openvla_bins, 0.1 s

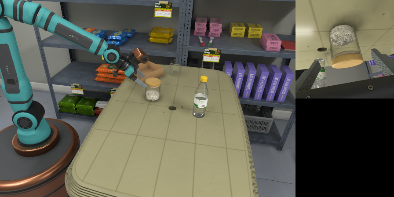R -24 -98 1246, 70 57 43, -9 -52 85, 110. Camera 1405, 0 -85 -53

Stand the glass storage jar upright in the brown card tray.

134 133 132 128 128 128 255
